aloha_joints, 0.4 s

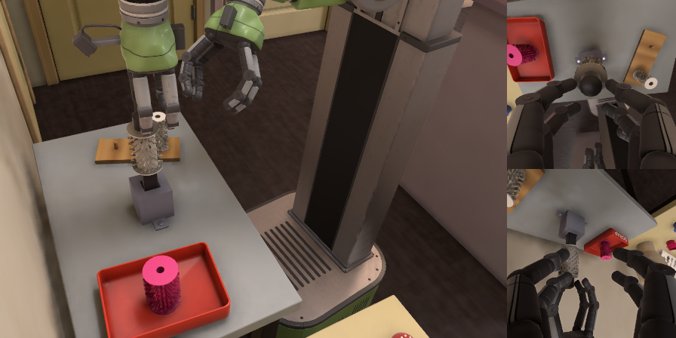R joints -49 -38 37 113 12 -85 -47, 373 59 196, 57 35 -74, -51 86 1, 56, tips 18 -36 146, 18 36 146, -18 36 146, -18 -36 147. L joints -18 -18 85 39 131 134 -136, 480 69 205, 0 0 -100, -26 -97 0, 36, tips 19 25 146, 18 -27 147, -18 -22 146, -18 22 146. Torso joints 796. Base. Camera 682 576 591, -46 -58 -67, -82 56 7
[-0.312, -0.322, 1.488, 0.674, 2.279, 2.334, -2.381, 0.29, 0.019, 0.025, 0.146, 0.018, -0.027, 0.147, -0.018, -0.022, 0.146, -0.018, 0.022, 0.146, -0.851, -0.665, 0.643, 1.979, 0.218, -1.488, -0.825, 0.44, 0.018, -0.036, 0.146, 0.018, 0.036, 0.146, -0.018, 0.036, 0.146, -0.018, -0.036, 0.147, 0.796, 0.000, 0.000, 0.000]

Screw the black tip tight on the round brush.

[-0.339, -0.240, 1.328, 0.809, 2.208, 2.437, -1.614, 0.27, 0.019, 0.025, 0.146, 0.018, -0.025, 0.147, -0.018, -0.025, 0.147, -0.018, 0.024, 0.146, -0.850, -0.664, 0.643, 1.978, 0.219, -1.488, -0.826, 0.45, 0.018, -0.036, 0.146, 0.018, 0.036, 0.146, -0.018, 0.036, 0.146, -0.018, -0.037, 0.147, 0.796, 0.000, 0.000, 0.000]
